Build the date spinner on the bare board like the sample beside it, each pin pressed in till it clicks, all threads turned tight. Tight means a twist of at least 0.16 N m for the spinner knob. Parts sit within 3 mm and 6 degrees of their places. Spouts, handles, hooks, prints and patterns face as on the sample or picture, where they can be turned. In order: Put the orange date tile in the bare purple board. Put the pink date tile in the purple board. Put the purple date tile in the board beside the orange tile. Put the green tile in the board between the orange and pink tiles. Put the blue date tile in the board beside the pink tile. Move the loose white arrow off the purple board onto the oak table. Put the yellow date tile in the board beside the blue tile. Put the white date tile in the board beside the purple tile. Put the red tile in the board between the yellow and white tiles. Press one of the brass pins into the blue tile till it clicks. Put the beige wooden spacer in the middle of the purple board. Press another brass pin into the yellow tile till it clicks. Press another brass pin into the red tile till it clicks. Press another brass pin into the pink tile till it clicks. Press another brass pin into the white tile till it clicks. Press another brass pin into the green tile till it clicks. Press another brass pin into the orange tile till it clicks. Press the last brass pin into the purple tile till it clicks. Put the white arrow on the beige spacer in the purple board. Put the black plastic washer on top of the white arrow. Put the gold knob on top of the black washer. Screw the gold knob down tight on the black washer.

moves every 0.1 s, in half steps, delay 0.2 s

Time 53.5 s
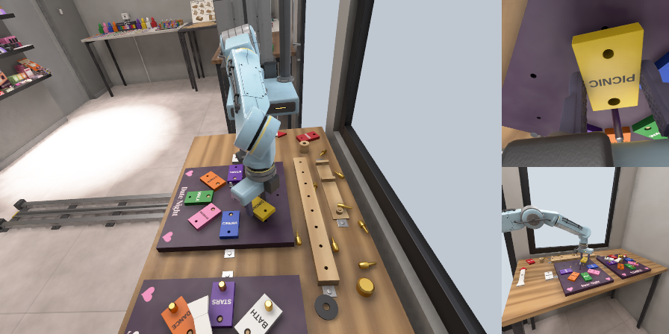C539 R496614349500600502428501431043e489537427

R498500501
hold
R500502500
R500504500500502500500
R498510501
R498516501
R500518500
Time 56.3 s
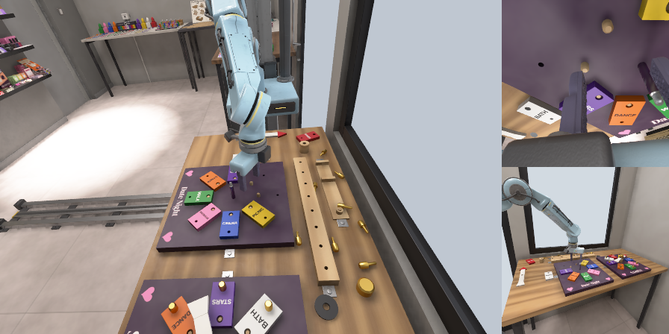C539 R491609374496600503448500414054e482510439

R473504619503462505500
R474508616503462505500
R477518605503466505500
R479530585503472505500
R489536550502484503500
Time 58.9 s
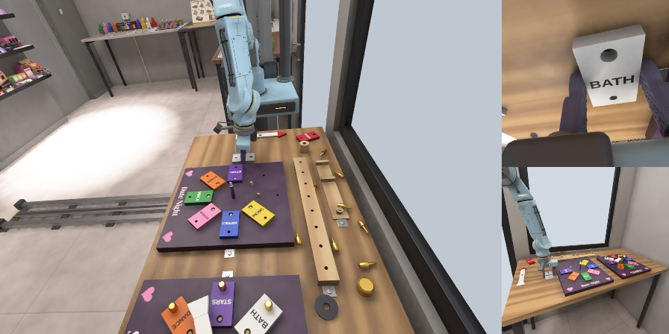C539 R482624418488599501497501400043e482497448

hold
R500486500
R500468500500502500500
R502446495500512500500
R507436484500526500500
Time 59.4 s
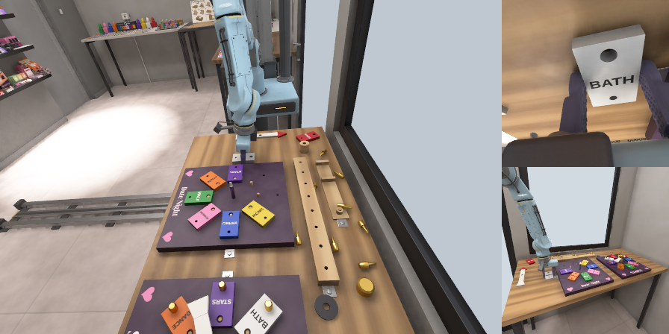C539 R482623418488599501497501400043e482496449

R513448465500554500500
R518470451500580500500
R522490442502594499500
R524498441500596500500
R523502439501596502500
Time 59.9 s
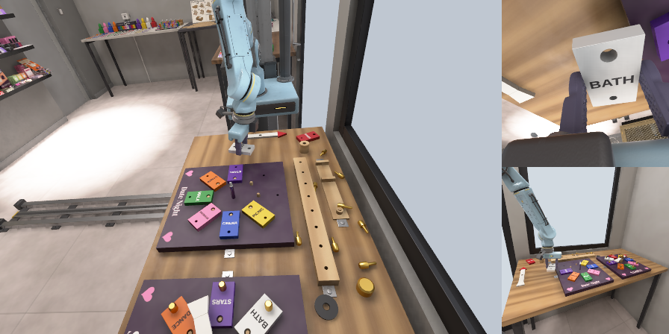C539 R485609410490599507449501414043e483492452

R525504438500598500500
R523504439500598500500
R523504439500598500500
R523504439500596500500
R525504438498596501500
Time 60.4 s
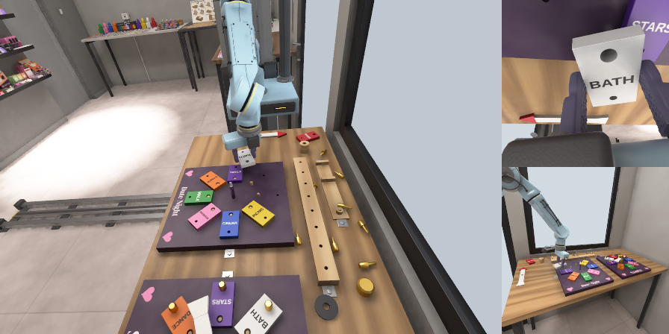C539 R490610395498599513402500481043e489500445

R522506442498590501500
R517512449500578500500
R510518465500554500500
R506520483500528500500
R502512495
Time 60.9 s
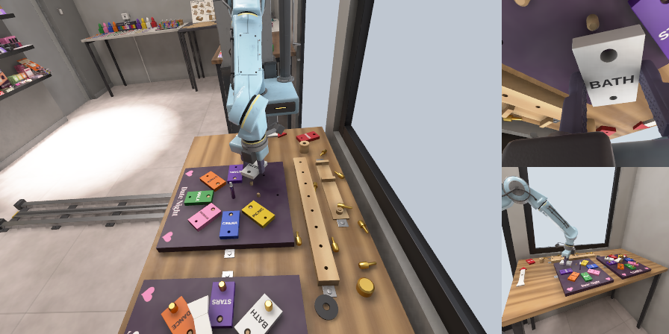C539 R496612378507599510422499563043e497511438

R499504498500502500500
hold
hold
R500508500
R500516500
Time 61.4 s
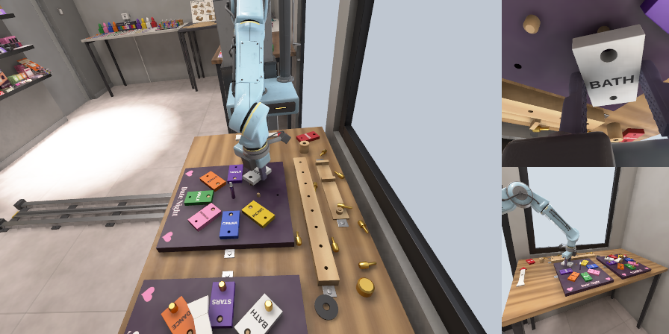C539 R497615376508599509431499572043e498514436

R500520500
R500520500
R500512500
R500504500
hold
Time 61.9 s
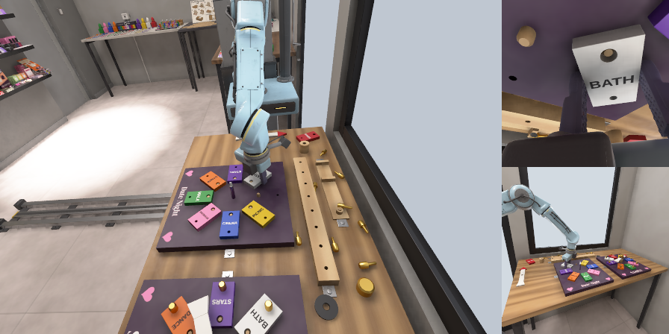C539 R497619376508599510431499572043e498516435

hold
R500500500500500500510
R500500500500500500507
hold
hold
hold
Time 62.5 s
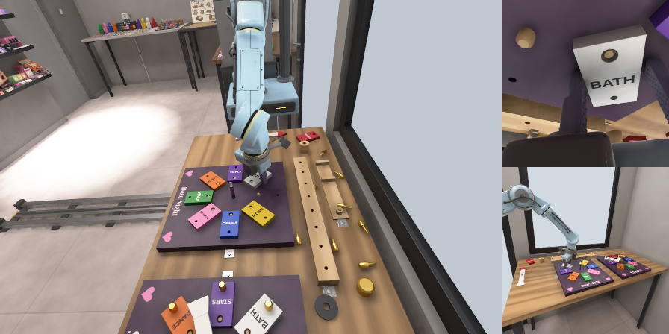C539 R497619376508599510431499572050e498517435

hold
R502484499
R505466502500502500500
R519450517499506498500
R536450539501510497504
R556468567502514496500
R570494587504518495500
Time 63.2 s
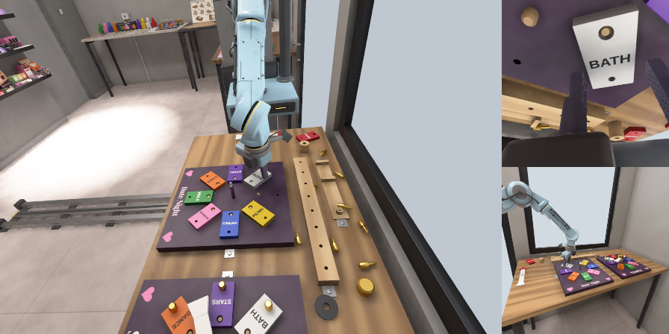C539 R499613377509599509433499574050e499512438

R579504595504520495500
R580506597504520495500
R579506598504520495500
R578504596504520495500
R579504595503520494500
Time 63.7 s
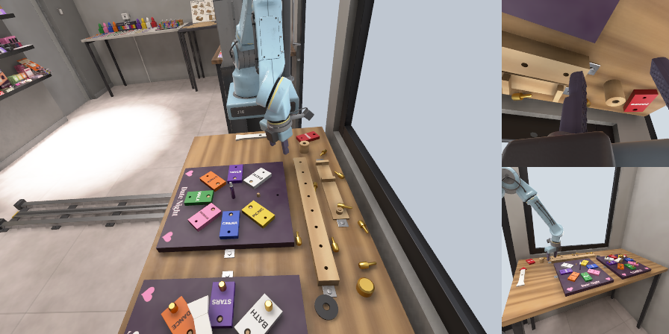C539 R518609400515598510446500584054e509497449

R577508592503520494500
R569520585502518496500
R560530574502516496500
R537534546
R515532519501504497500
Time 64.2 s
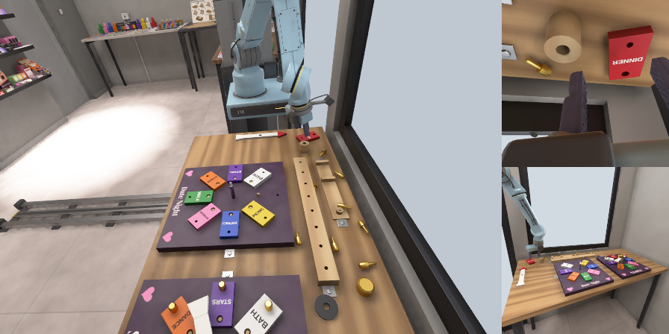C539 R541613428521597508464500593054e519491460

R505522504
hold
hold
hold
R500510500
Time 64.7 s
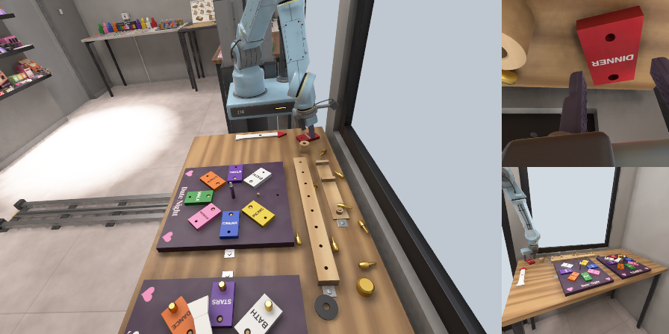C539 R544619432523597508468500595054e519493457

R500520500
R498524501501500502500
R498520504
R499512503
hold
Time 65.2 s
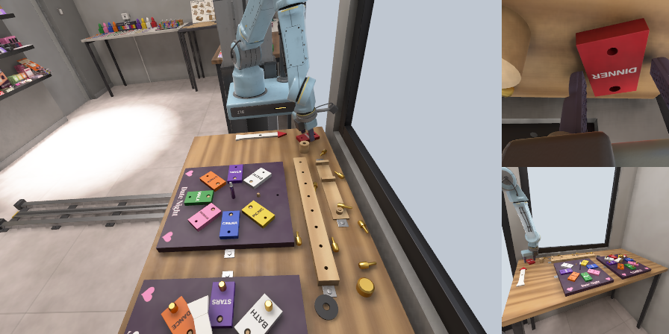C539 R544623432522597508468499595054e519496454

hold
R500500500500500500486
hold
hold
hold
hold
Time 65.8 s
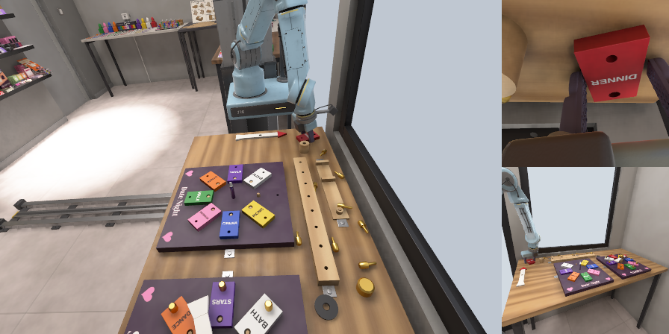C539 R544624433522597508468499595046e519497453

hold
R500484500500498500495
R499464498
R493444492500488500500
R486434480500474500500
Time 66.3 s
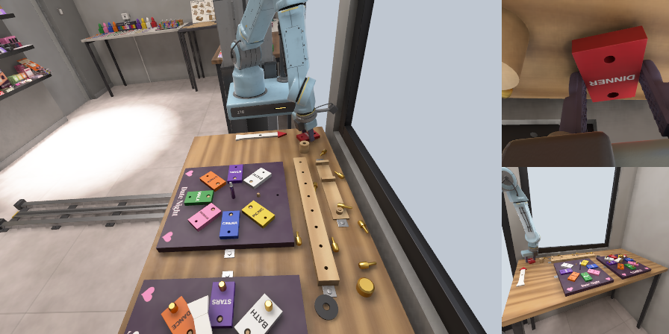C539 R544621432522597509467499594043e519496454

R471448457500444500500
R456474438500418500500
R447492422500404500500
R445500423500402500500
R443504420500398500500
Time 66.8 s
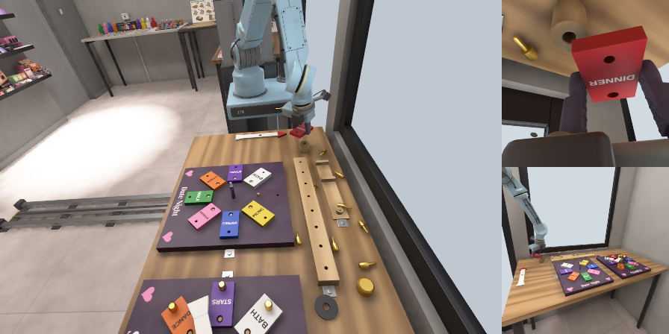C539 R535609419514597520420500559043e514493455

R442504418500396500500
R442504418498398501500
R445504419498400501500
R445504416498398501500
R445504416500398500500
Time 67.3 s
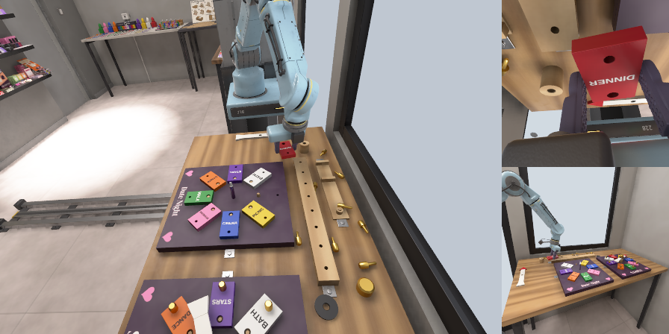C539 R520609399494597524403500476043e507502445

R445502416500398500500
R447504415499398498500
R453506425497408499500
R459510436497422499500
R475518457499448498500
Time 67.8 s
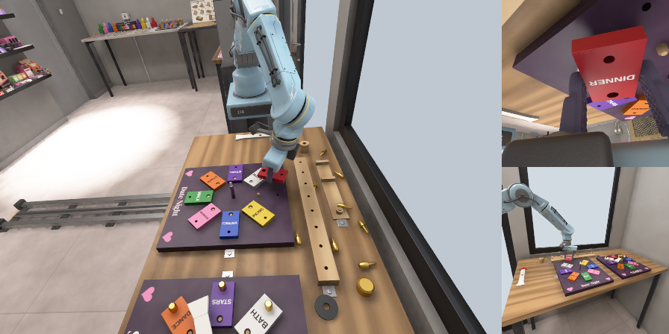C539 R505610376477597510464501407043e499513437

R486522476500472500500
R497514490498488501500
hold
hold
hold
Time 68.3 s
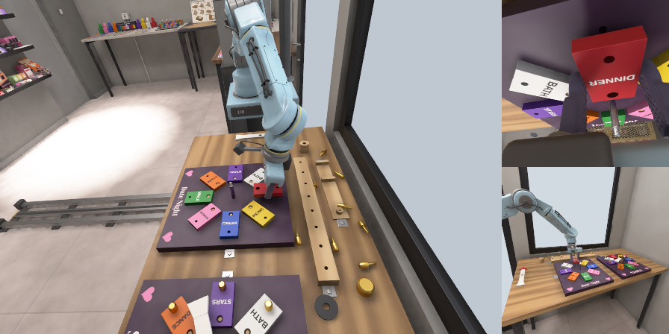C539 R499614368475597501498501400043e495519433

R501504502
R501510502
R499516503
R499518503
R501516502499502498500
R501514502
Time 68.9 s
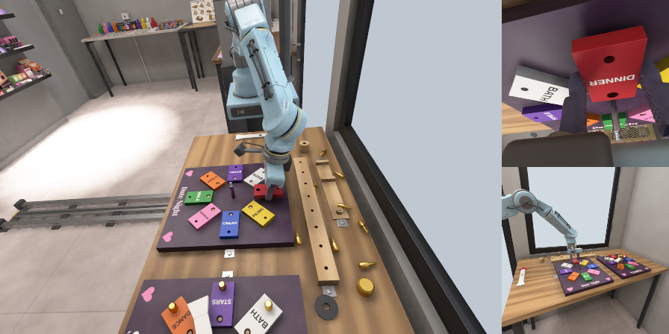C539 R500617368475597501498500400043e495520433

R501510502
hold
hold
R501502502503500501510
R501502502502500499507
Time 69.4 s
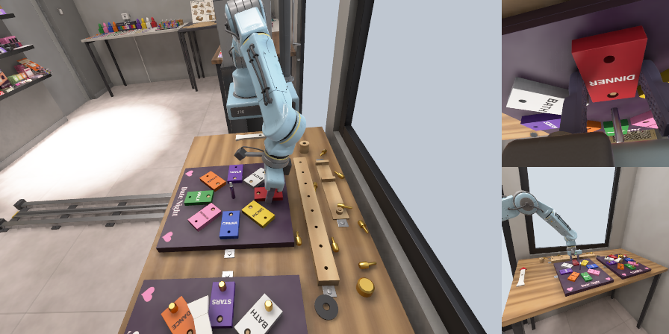C539 R500619368476597500497500400043e495521432

R501502502500500500500
hold
hold
hold
R500482500
R500464500499502498500
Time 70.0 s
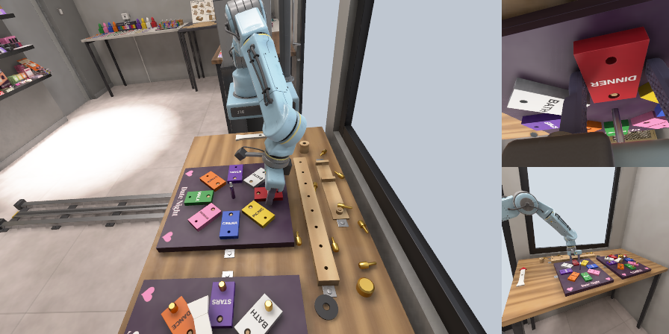C539 R500619368476597501497500400050e495522432

R504444491501514493500
R512438477498528485460
R526464448493556472460
R535500423487580461460
R536524409480590456460
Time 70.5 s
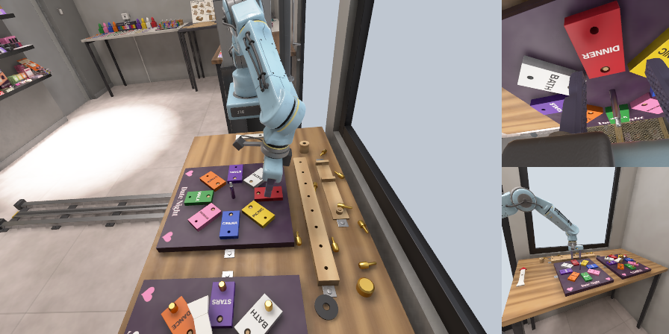C539 R501608366482598502486500401050e493518434

R536526409473590460470
R533524408466588469500
R529526410463584475500e542532492
R524520417461578481500e563526497
R520516426464570488500
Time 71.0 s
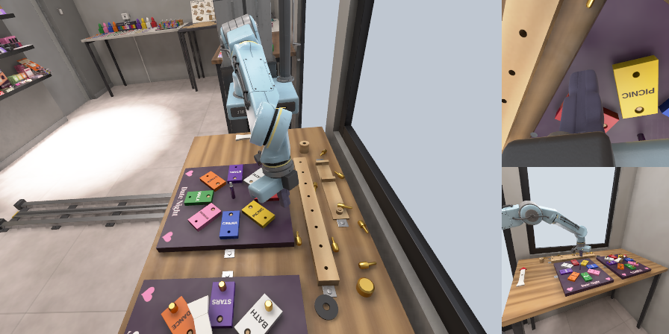C539 R510612342512597481418499442000e491533428

R515516437468560493500
R511512455477542497500
R506504474486524499500
R503502489494512501500
hold
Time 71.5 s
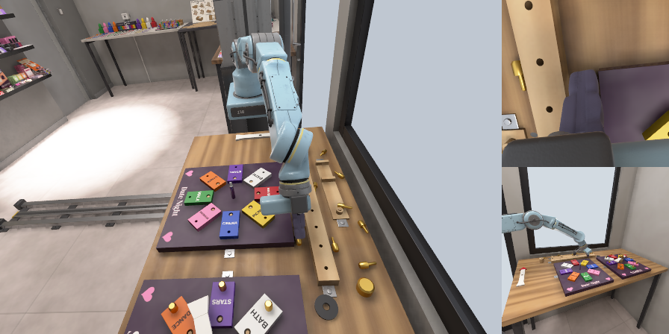C539 R515617324500585448400500500000e508545427

R500502500498500501500
hold
hold
R502506499
R500514500
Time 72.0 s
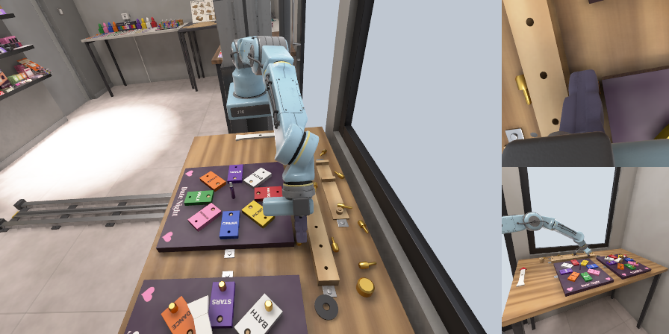C539 R515617323498584446400500503000e509545427

R500522500
R499522503
R499512507
R501504511
R502500512
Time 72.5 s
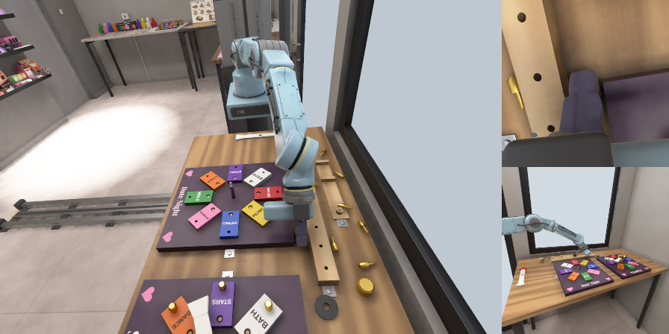C539 R515621323498584446400500503000e509547426

R501500513
R501500513
R500500512
R500500512
R500500512
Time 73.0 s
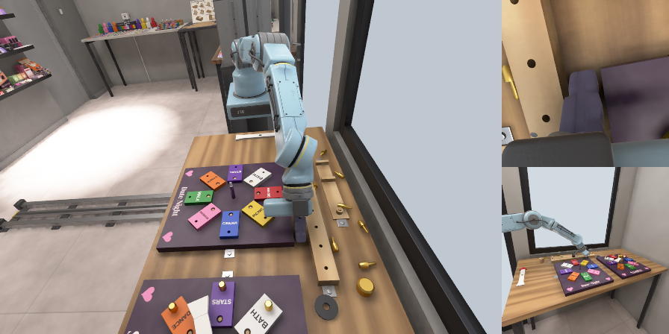C539 R516621326498584446400500503000e510543427

R500500512
R501500513
R501500513
R500500512
R498500513
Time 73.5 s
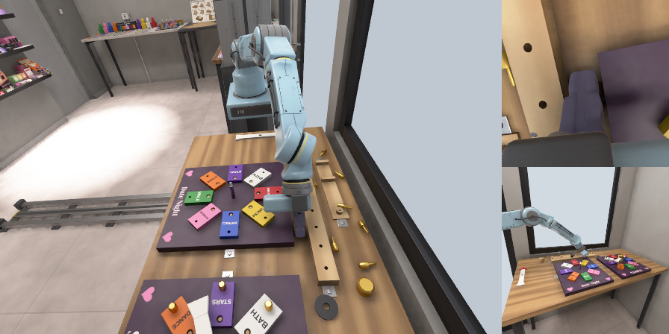C539 R516621330498584446400500503000e511538429

R500500512
R501500511
R500500509
R499494503
R501486497
